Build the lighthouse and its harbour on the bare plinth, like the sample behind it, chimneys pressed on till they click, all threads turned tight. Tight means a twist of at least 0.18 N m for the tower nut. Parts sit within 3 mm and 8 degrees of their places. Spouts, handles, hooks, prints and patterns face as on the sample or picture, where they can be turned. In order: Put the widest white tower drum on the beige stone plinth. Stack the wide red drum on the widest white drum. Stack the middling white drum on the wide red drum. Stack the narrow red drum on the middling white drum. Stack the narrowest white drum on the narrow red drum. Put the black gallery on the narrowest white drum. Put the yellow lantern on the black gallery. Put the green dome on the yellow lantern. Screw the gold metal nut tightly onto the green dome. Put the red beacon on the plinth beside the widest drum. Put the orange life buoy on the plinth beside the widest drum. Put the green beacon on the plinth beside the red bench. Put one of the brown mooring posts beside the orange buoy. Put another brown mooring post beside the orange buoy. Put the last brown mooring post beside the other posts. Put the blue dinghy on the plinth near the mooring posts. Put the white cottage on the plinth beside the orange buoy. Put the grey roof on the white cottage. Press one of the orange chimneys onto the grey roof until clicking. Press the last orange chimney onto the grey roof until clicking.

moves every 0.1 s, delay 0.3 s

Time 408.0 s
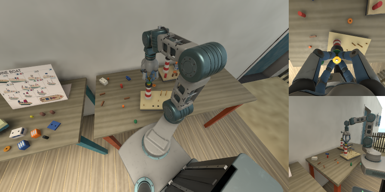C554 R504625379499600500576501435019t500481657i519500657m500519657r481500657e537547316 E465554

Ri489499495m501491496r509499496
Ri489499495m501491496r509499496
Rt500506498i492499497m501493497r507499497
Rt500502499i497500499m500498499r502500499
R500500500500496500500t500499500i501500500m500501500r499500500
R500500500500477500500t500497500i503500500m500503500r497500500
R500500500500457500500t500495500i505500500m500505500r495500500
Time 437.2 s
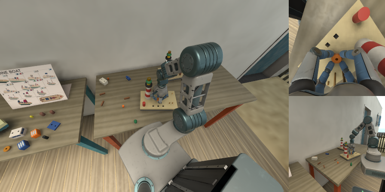C554 R525672368500600499500501600031t500474657i525500656m500524656r475500656e540551325 E465554

R500505500i498499500r502499500
R500505500i498499499r502499499
Ri498499499r502499499
Ri498499499r502499499
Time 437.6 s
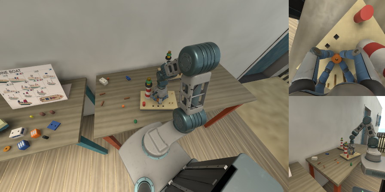C554 R525674368500600499500501600031t500474657i525500656m500524656r475500656e540552327 E465554

Ri498499499r502499499
Ri498499499r502499499
Ri499499500m500499500r501499500
Rm500499500
Rt500499500i501500500m500501500r499500500
Rt500496500i503500500m500503500r497500500
Rt500494500i505500500m500505500r495500500
Rt500494500i507500500m500508500r493500500
Rt500495501i506500501m500507501r494500501
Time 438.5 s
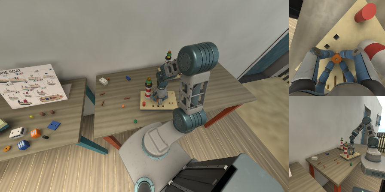C554 R525675368500600499500501600031t500474657i525500657m500525657r475500657e540552327 E465554

hold
R500498500
R499489498t500499500i502500500m500502500r498500500
R496479492m500501500
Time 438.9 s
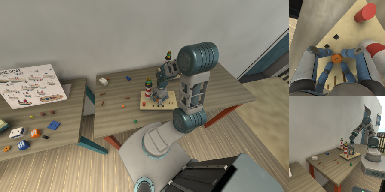C554 R525675368500600499500501600045t500467657i531500657m500531657r468500657e540552328 E465554

R488480476
R480487460e507493464
R474494452e505498463
R469497450e501500467
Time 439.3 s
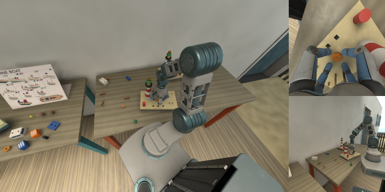C554 R525670366500600499500501600049t500466657i534500657m500534657r466500657e541550323 E465554

R462499452500500501500e495499478
R455500459e491499489
R452500466e485501501
R450500471
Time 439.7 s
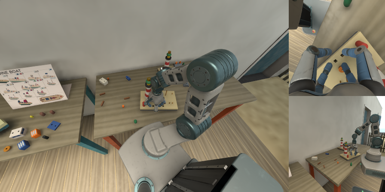C554 R512667345500600500500500600049t500466657i534500657m500534657r466500657e541549306 E465554

R454501478
R460502484
R470505489e478503513
R480508493e482502513
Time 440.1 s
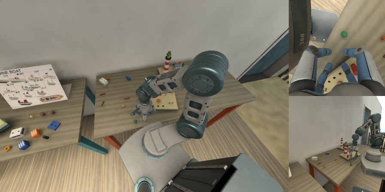C554 R491667330500600500500500600049t500466657i534500657m500534657r466500657e534549307 E465554

R490506497e490501508
hold
hold
hold
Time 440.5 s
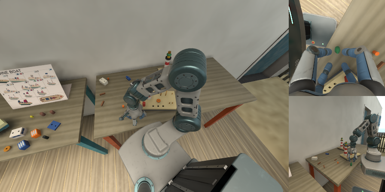C554 R480669326500600500500500600049t500466657i534500657m500534657r466500657e527550311 E465554

hold
hold
R500511500t500505500i496500500m500496500r504500500
R499522500
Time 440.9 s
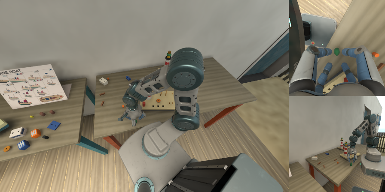C554 R480669326500600500500500600049t500466657i534500657m500534657r466500657e526550312 E465554

R499525500t500505500i496500500m500496500r504500500
R500522500t500505500i496500500m500496500r504500500
R501517500t500505500i496500500m500496500r504500500
R500511500t500505500i496500500m500496500r504500500
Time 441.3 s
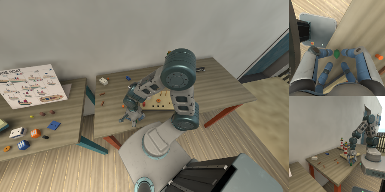C554 R480675326500600500500500600042t500470657i531500657m500531657r469500657e522552313 E465554

R500505500t500505500i496500500m500496500r504500500
Rt500505500i496500500m500496500r504500500
Rt500505500i496500500m500496500r504500500
Rt500505500i496500500m500496500r504500500
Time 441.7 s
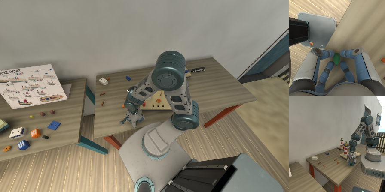C554 R480682326500600500500500600031t500476657i527500657m500527657r473500657e516555316 E465554

Rt500505500i496500500m500496500r504500500
Rt500503500i496500500m500498500r504500500
Rt500500499i496500500m500500499r504500500
Rt500499499i495500500m500500499r499500500
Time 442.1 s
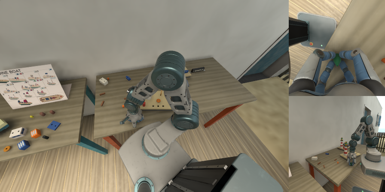C554 R480682326500600500500500600022t500482658i522500657m500523657r478500657e515555316 E465554

Rt500504498i497500498m500495498r503500498
Rt500509497i492500496m500489496r509500496
Rt500511496i488500493m500485494r514500493
hold
Rm500485494r513500494
Ri488500494m500485493
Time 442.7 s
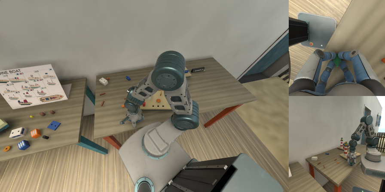C554 R480682326500600500500500600020t500483657i519500657m500522657r479500657e515555316 E465554

R501498501r514500494
R505488503t500510495m500484492
R511477506500501500500r514500493
R525474514500503500500i487500494
R540477522500504499500r515500493
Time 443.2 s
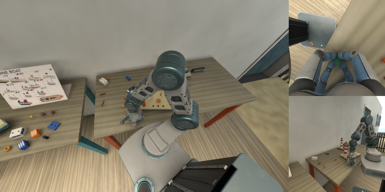C554 R481680327500600500500500600018t500484657i518500657m500522657r480500657e518554315 E465554

R549482528500504499500e540493485
R553486530500504499500e534497481
R555488530500505499500e527499482
R554489531500505500500e522499486
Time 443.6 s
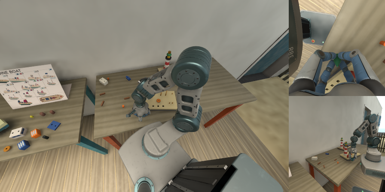C554 R496670335499600500505500600018t500484657i518500657m500521657r480500657e535549310 E465554

R554489531500504499500
R554489530501504499500
R553489531501505499500
R552488533500505499500
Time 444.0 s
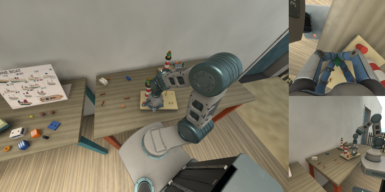C554 R517665347499600499512501599018t500484657i518500657m500521657r480500657e543549305 E465554

R550488536500505499500
R547489540500505499500
R539490545501505499500
R529493548501504499500
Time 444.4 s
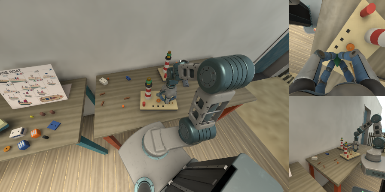C554 R542660363499600499519501598018t500484657i518500657m500521657r480500657e550549307 E465554

R517507541500503499500t500511495i488501494m501483492r514501493
R508522530500502499500
R502527517
R499523507e501512512
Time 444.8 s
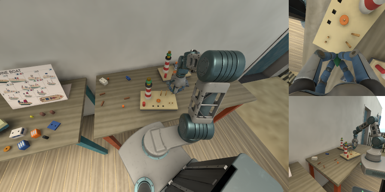C554 R556657380499600500525500597018t500484657i518500657m500521657r480500657e553552317 E465554

R498513501e500506504
R499504499
hold
hold
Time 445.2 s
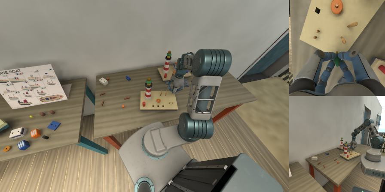C554 R557667386500600499526501597018t500484657i518500657m500521657r480500657e554558329 E465554

Ri489501495m501483492r514501493
Ri489501495m501483492r514501493
Rt500511494i489501494m501483491r514501493
Ri488501494m501483491r514501493
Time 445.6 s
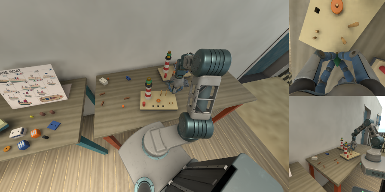C554 R557667386500600500526500597018t500484657i518500657m500521657r480500657e554558329 E465554

R500501500i489501494m501483491r514501493
R499502499i489501495m501483492r514501493
R499504498i489501495m501483492r514501493
R499505498i489502495m501483492r514502493
R499505499i489502495m501483492r514502493
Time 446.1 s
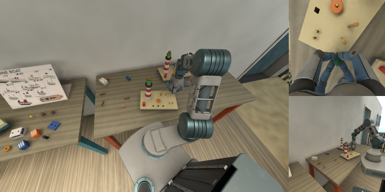C554 R557668386500600500526500597018t500484657i518500657m500521657r480500657e554558329 E465554

R500505500i489502495m501483492r514502493
R500505500i489502495m501483492r514502493
R500505500i489502494m501482491r514502493
R500505500i489502494m501482491r514502493
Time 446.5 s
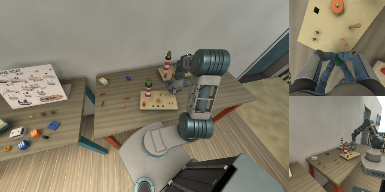C554 R556670385500600500526500597018t500484657i518500657m500522657r481500657e554558330 E465554

R500505500i489502495m501482492r514502493
R500505500i489502495m501482491r514502493
R500504500i489502495m501482491r514502493
Ri489502495m501482491r514502493
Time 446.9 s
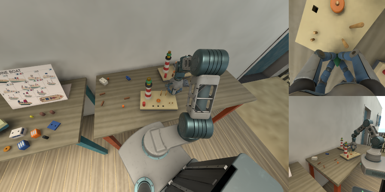C554 R556672385500600500526500597018t500484657i518500657m500521657r481500657e554559332 E465554

Ri489502495m501482491r514502493
Ri489502495m501482491r514502493
Rt500510495i490502495m501484492r512502494
Rt500505498i496501498m501493497r506501498
Rt500499500i501500500m500501500r499500500
Rt500497500i503500500m500503500r497500500
Rt500496500i504500500m500504500r496500500
Rt500485500i513500500m500513500r487500500
Ri511500500m500511500r490500500
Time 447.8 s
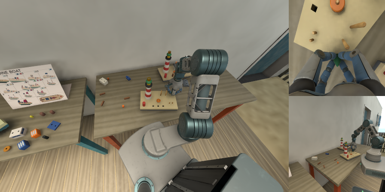C554 R556673385500600500526500597020t500484657i519500657m500522657r480500657e554559332 E465554

Rm500505500
Rt500497500
hold
R500499500
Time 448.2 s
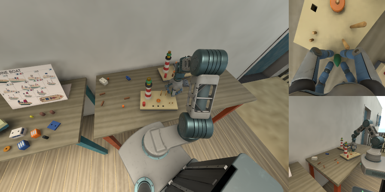C554 R556673385500600500526500597042t500471657i529500657m500532658r470500658e554560332 E465554

R500490500
R499477501
R495470511499498498500
R489470525498494495500
R482479542497490492500
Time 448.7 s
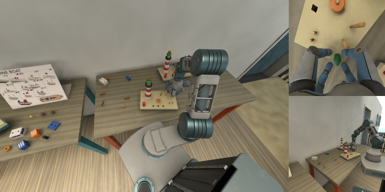C554 R556672385500600500526500597045t500468657i532500657m500532657r468500657e554559331 E465554

R477491553496487490500
R473500558495486489500e464524555
R471503558496485488500e458530557
R465504552496483486500
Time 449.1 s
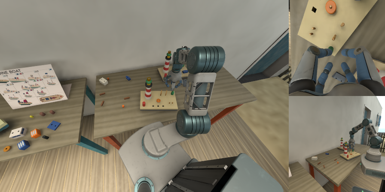C554 R552660396507600498518501598045t500468657i532500657m500532657r468500657e548558335 E465554

R455505544495480484500
R445506524494478482500
R440506500494478482500
R442505480495480483500
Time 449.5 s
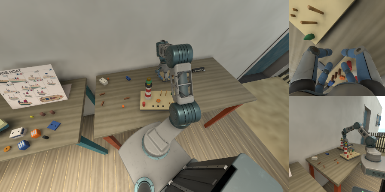C554 R540660419524597494496507600045t500468657i532500657m500532657r468500657e531569359 E465554

R446506468496482485500
R449506461496484487500e454501479
R450505458496485488500e455503477
R451505458495486488500e454507477
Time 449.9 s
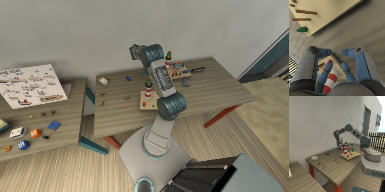C554 R517662422548588497468520593045t500468657i532500657m500532657r468500657e502575367 E465554

R451506459495486488500
R452506459495486488500
R452506458495485489500
R452506459496486489500
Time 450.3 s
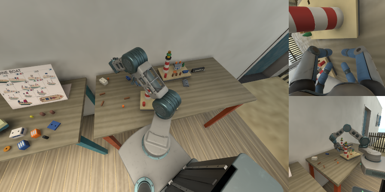C554 R496664405563578506452532582045t500468657i532500657m500532657r468500657e482575357 E465554

R453506460496487489500
R458508464496488490500
R465511469496490492500
R476515478497493495500
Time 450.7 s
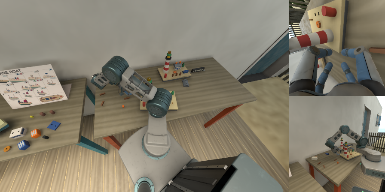C554 R475666387573567516442546568045t500468657i532500657m500532657r468500657e460580345 E465554

R485518488499496497500
R494513495499498499500
R498505499
R500501500500500500500
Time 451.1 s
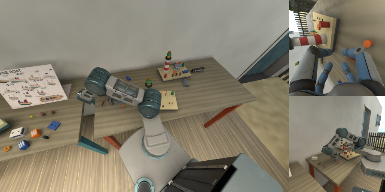C554 R460671374577558525439557556045t500468657i532500657m500532657r468500657e443586334 E465554

hold
hold
hold
R497499508t500502500i499500500m500498500r502500500
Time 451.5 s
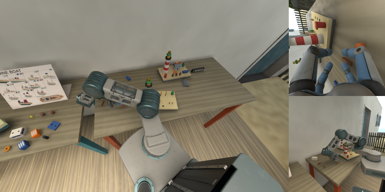C554 R458674373578557526439558554045t500468657i532500657m500532657r468500657e440590333 E465554

R493499514t500508500i493500500m500492500r508500500
R491500516t500505498i493500498m500492497r508500497
R493500513t500504500i497500500m500496500r504500500e488501506
R496500508t500504501i497500501m500496501r504500501e492497503
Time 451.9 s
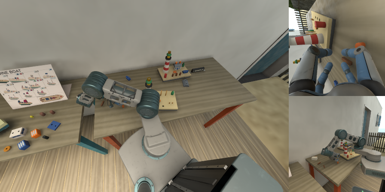C554 R457674374578557526439558555045t500468657i532500657m500532657r468500657e440590333 E465554

Rt500502501m500498501r502500501e498498500
Rt500503500i497500500m500497500r503500500
Rt500504498i495500498m500494498r506500498
Rt500511495i485500493m500484493r516500493
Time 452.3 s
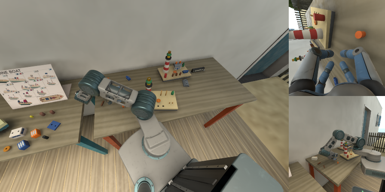C554 R455674380578557525439558554031t500475657i526500657m500525657r475500657e436590336 E465554

Rt500502499i496500499m500496499r504500499
Rt500505498i490500496m500491496r509500496
Rt500494503i506500504m500508504r492500504
R500501500
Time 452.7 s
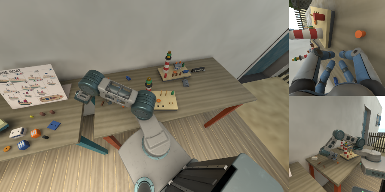C554 R454674380578557526439558554018t500481655i520500655m500518655r482500655e435590336 E465554

R500507500
R500513500
R500515500
R500514500i501500500
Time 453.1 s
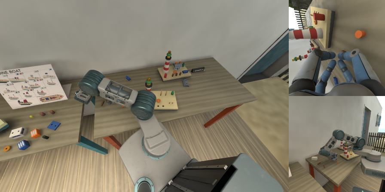C554 R454674380578557526439558554019t500480657i518500656m500518656r482500656e435590336 E465554

R500511500
R500507500
R500503500
hold
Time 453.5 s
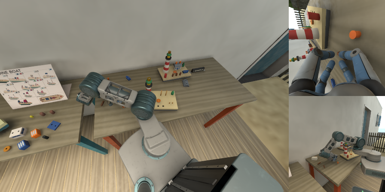C554 R454680380578557526440558555024t500478657i521500657m500521657r479500657e434595337 E465554

hold
Rt500506500i495500500m500495500r505500500
hold
Ri495500500m500495500r505500500
Ri495500500m500495500
